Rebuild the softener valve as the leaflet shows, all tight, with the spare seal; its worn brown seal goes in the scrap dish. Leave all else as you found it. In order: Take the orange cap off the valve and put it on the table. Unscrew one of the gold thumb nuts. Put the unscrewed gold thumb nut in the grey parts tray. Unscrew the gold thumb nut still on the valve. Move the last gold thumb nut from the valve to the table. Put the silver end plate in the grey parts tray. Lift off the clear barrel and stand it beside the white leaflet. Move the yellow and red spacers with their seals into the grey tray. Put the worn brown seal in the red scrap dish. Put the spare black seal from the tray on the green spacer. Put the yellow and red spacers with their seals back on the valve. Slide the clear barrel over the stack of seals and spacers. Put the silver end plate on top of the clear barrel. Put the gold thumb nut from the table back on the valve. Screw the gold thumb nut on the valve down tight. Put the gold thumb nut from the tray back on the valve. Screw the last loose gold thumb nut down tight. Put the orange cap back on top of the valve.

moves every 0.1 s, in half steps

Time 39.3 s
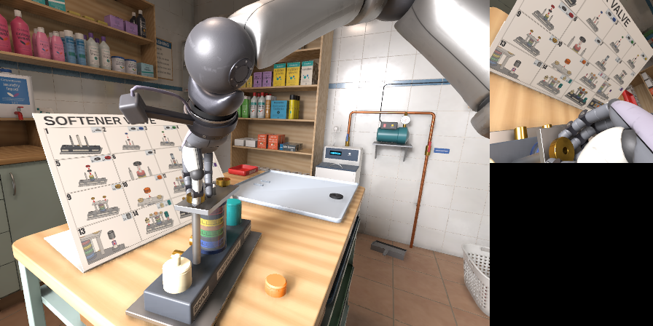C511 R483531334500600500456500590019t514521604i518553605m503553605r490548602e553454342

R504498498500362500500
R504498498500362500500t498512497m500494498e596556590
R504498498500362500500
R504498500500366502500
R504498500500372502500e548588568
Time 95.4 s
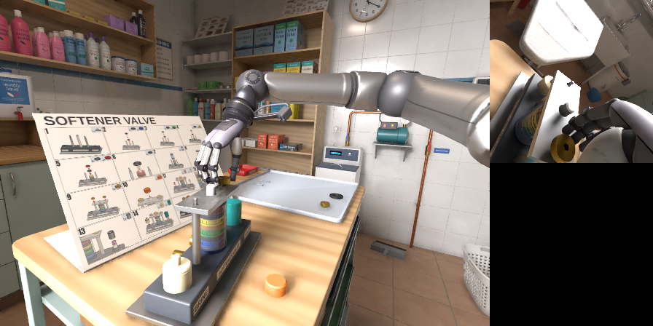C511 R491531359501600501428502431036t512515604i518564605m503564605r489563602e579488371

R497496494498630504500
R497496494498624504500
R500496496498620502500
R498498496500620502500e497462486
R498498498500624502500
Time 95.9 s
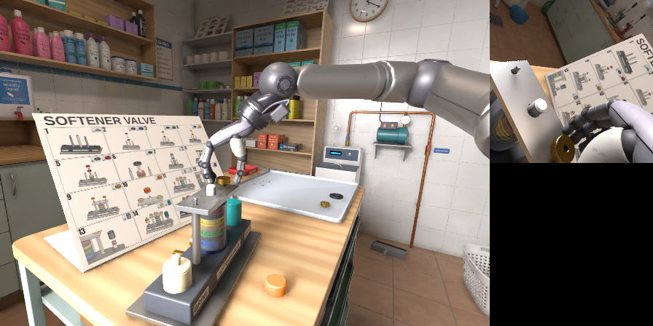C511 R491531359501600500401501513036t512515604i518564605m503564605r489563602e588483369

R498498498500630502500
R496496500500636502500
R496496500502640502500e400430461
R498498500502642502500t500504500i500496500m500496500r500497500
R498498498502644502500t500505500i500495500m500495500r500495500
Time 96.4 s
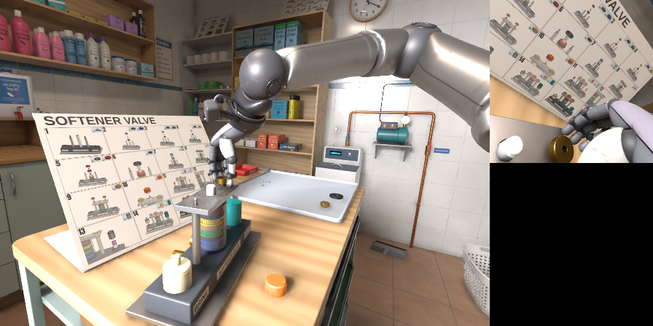C511 R491530359500600499453501588034t512516604i518563605m503563605r489563602e572470362

R500498498502638500500t500505500i500495500m500495500e387468448
R500498496502602500500t500505500i500495500m500494500r500495500
R500498496502558500500t500499500i500495500m500494500r500495500
Ri500495500m500494500r500495500
Rt500501500i500499500m500499500r500495500
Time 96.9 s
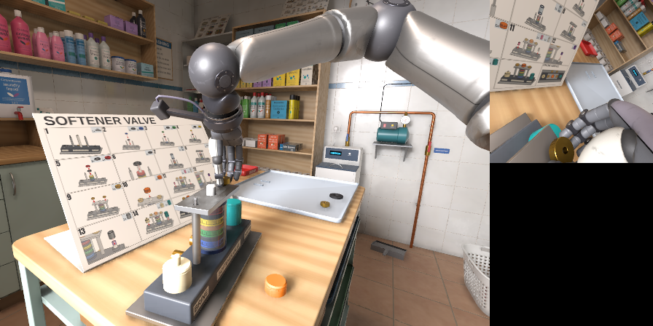C511 R491530359500600501517500599023t512519605i518555606m503555606r489555602e557465355

Rt501507499i499497499m500499499r500495500
Rt501512497i499495498m500498498
Rt501508498i499496498
R500498496500494500500t501509498i500495499m500496499
R500498498500460500500i500494499
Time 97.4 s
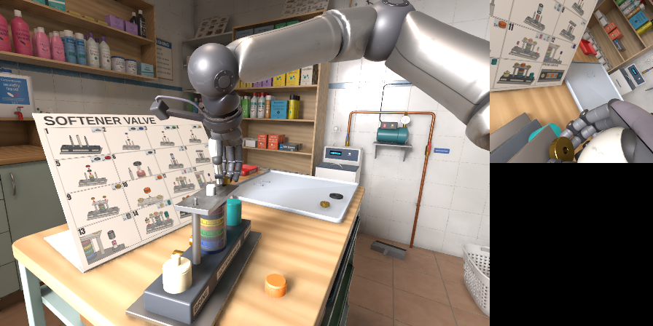C511 R491530359500600500517500599020t513522604i517555605m503555605r489550602e557465355

R502498498500420500500e565512532
R502498498500386500500t500510498i500493498m501495498r500499500
R502498498500370500500t499511498
R502498496500366500500t499512497i499492498e611556550
R502498496500364500500t499514497
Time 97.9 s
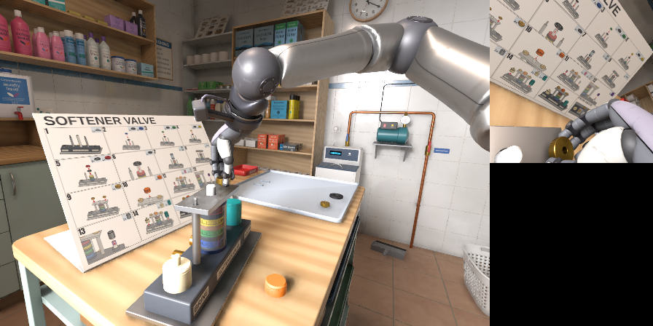C511 R491530359500600500447500585019t514522605i518554605m504554605r489549602e574470363

R502500496500364500500t499514496
R502500498500364500500i500490497m500494498
R502500498500366502500e548566522
R502498500500368502500
R502498500498370502500
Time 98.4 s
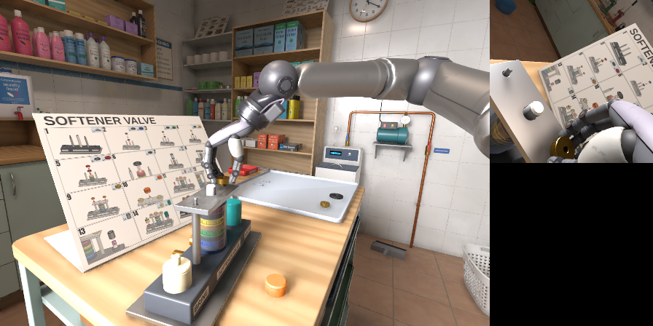C511 R491530358501600500400501505019t513524604i518555605m503555605r489549602e588483369

R500498500498372502500
R500500500498370500500
R500500500498366500500t498512497e424518507
R500500500498364500500
R500500500498364500500
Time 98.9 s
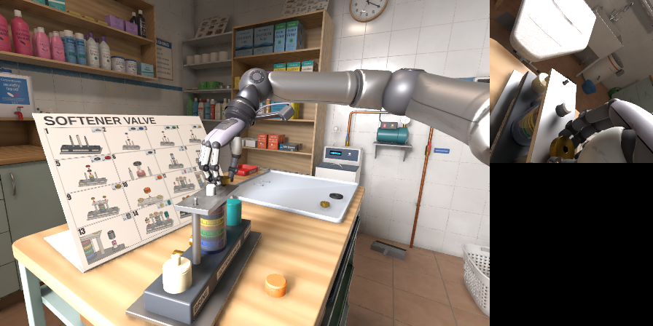C511 R491530359501600501436501423019t513523604i518555605m503555605r489549602e577488371

R500500500498364500500
R500500500498364500500t499511497i499491497m500494498
R500500500498394498500t500505499i500496499m500497499
R500498498498436498500t501500500i500501500m500501500
Rt500498500i500502500m500502500r500502500
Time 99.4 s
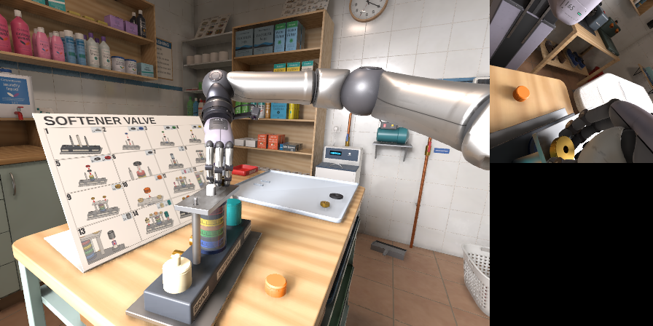C511 R491530359499600500513500401020t513523605i519556606m503556606r489549602e557488367

Rt500497500i500503500m500503500r500504500
R500500498t499496500i500504500m500504500r500505500
Rt500494500i500506500m500506500r500510500
Rt500495500r500511500
Ri499503500
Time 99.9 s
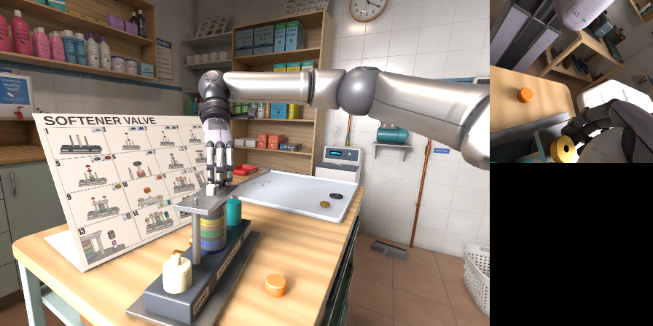C511 R491530359500600500517500401031t513518605i519561606m503561606r489557602e556488367

hold
hold
R500498496500532500500e527506512
R500498496500576500500
R502498498500616500500
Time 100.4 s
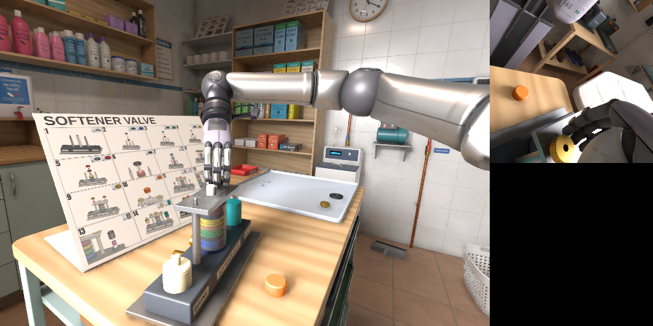C511 R491531359500600500502500400035t513515605i518563606m503563606r489563602e559489368

R504496498500634500500
R502496496500642502500
R499496494500642502500e611498506
R499496494498638504500
R499496494498632504500
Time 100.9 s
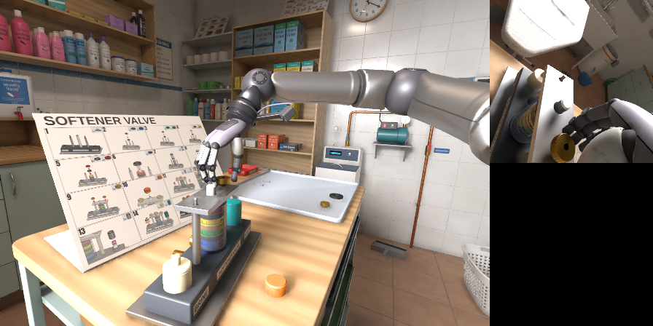C511 R491531359501600502418502443035t513515605i518563606m503563606r489563602e582487371

R497496494498624504500
R497496494498620502500e525468488
R498498496498618502500
R498498498500622502500
R498498498500628502500e454438476
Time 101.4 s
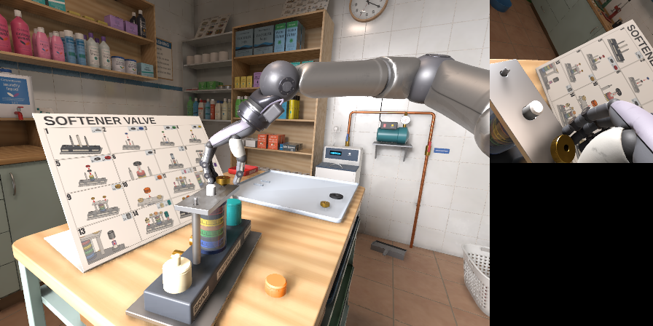C511 R491531359501600500403501526035t513515605i518563606m503563606r489563602e587480368

R496498498500636502500
R496498500502640502500
R498498500502642502500t500503500i500498500m500498500r500499500e389434452
R498498500502644502500t500506500i500494500m500494500r500495500
R500498498502642500500e383468448
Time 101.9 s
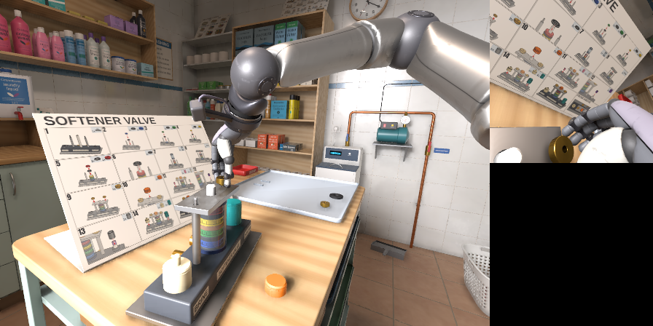C511 R491531359500600500468500595031t513518605i518561606m503561606r489562602e568466360

R500498496502610500500t500505500i500494500m500494500r500495500
R500498496502566500500t500500499i500494500m500494500r500495500
Rt500499500i500494500m500494500r500495500
Ri500499500r500495500
Rt500506499i500496499m501499499r500494500
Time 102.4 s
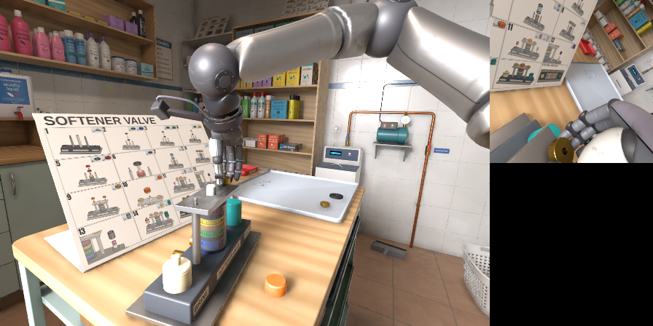C511 R491530359500600500517500599022t513519605i518555606m503553606r489554602e557464354

Rt501512497i500494497m501498498
Rt501513497i500493498
Rt501510498m500496498r500498500
R498498496
Rt501510498i499492498
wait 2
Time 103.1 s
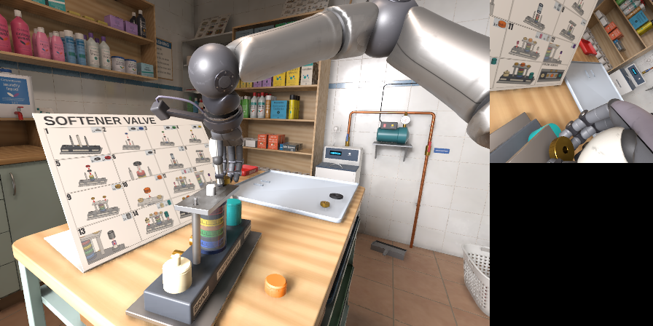C511 R491530359500600500517500599020t513522604i518555606m503553605r489549602e557464354

R498498496500458500500t501511498
R498498496500414500500t501511497i500491497e569512534
R500498496500378500500t501513497i500490497
R500498496500368500500m500495499
R500498496500366500500e611556550
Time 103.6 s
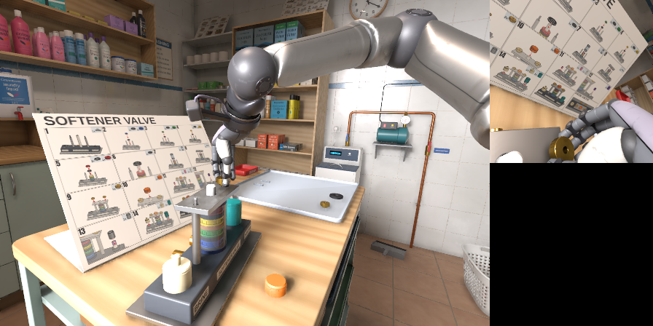C511 R491530359500600500454500589019t512522604i518555605m503553605r489549602e570467360

R499498494500366500500t502513496
R502498496500364500500
R502498496500364500500
R502496496500366502500e546568526
R502496496500368502500
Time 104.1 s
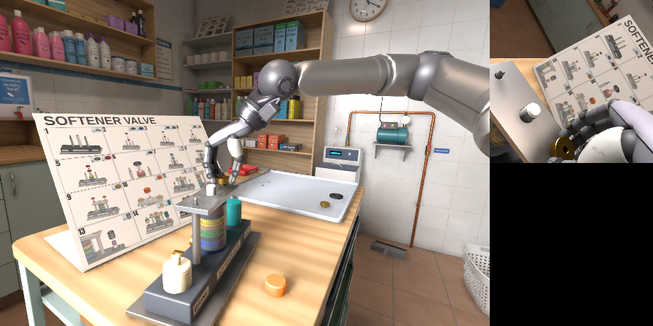C511 R491530359501600500401501513019t513523604i518555606m502553606r489549602e587480368

R502496498500370502500
R502496498500370502500
R502496498500368502500
R502496498500366502500e422518507
R502496498500364502500
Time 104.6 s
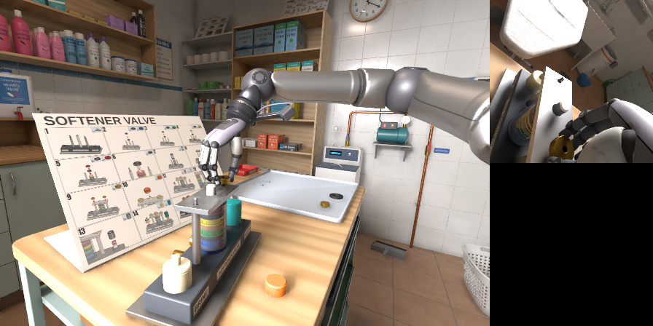C511 R491530359500600501430501428019t514523604i518556606m503553606r489549602e580487371

R502496498498364500500
R500496498500364500500t499512497i499488497m501495498
R500496498500366500500t499510498i499490497m501496498
R500496498500398500500t500504499i500496499m500498499
R502496498500440500500t501500500i500501500m500501500
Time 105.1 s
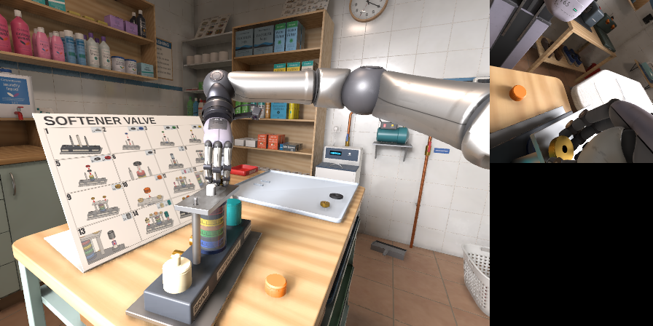C511 R491530359500600500511500401020t514522604i518556606m503554606r489549602e558488367

Rt500498500i500502500m500502500r500502500
Rt500497500i500503500m500503500r500504500
Rt499496500i500504500m500504500r500505500
Rt499494500i500506500m500509500r500513500
Rt499496500r500511500
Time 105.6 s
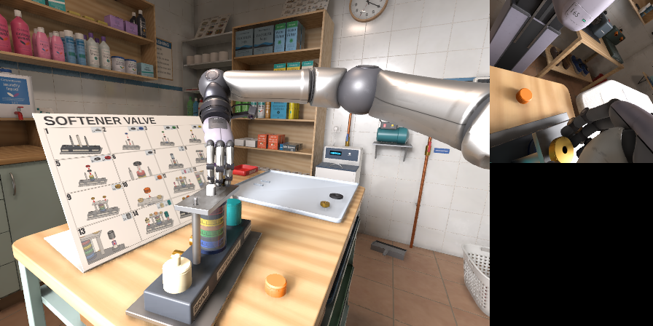C511 R491530359500600500517500401032t514517604i518562606m503561606r489558602e556487367

Ri499502499m501504499r500509500
hold
R500498498500502500500
R500498498500536500500e529506511
R500498498500580500500
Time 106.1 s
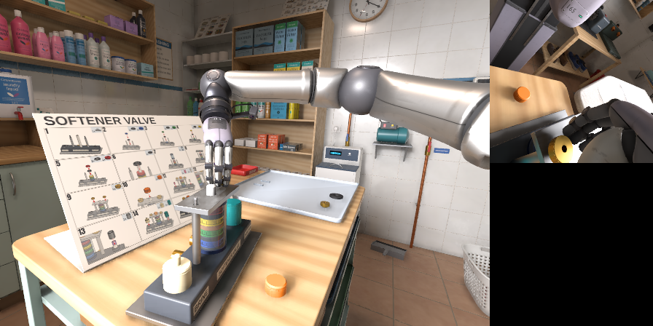C511 R491530359500600500507500400035t513516604i517563605m504563605r489564602e557488367

R502498498500618500500
R502498498500636500500
R501498494500642500500e620496514
R499498494498644502500
R499496494498638502500
